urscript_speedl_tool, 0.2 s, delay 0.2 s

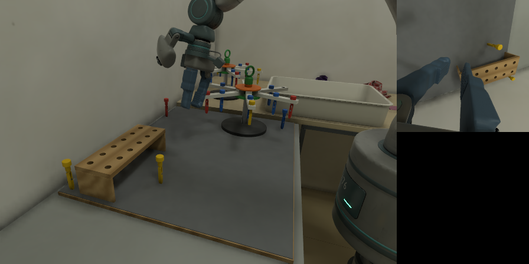R -26 227 697, -18 97 -18, -70 -26 -66, 28. Base. Camera 409, 1 41 91, 100 -3 0

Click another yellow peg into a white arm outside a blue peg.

speedl(in_tool([0.110, 0.207, 0.105, 0.02, -0.05, 0.02]), a=5)
rq_move(176)
set_base([0.000, 0.000, 0.00])
